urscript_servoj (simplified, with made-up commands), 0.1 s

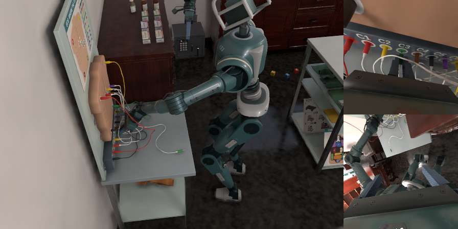R joints -26 131 53 120 -23 59 -142, 323 -87 1175, -5 60 -80, 17 -79 -59, 110. L joints 88 47 -125 83 36 -41 -86, 617 365 812, 65 22 -73, 32 -95 0, 11. Torso joints 381. Base. Camera 18 1448 2028, 20 -71 -68, -97 -23 -4
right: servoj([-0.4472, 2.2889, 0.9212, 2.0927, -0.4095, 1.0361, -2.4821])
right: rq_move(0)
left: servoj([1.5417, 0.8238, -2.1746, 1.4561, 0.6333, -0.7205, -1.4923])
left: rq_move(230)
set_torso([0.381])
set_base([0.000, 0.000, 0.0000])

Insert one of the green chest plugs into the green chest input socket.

right: servoj([-0.4495, 2.2910, 0.9214, 2.0903, -0.4090, 1.0360, -2.4833])
left: servoj([1.5390, 0.8120, -2.1748, 1.4261, 0.6511, -0.7040, -1.5084])
left: rq_move(255)
set_base([0.000, 0.000, -0.0004])
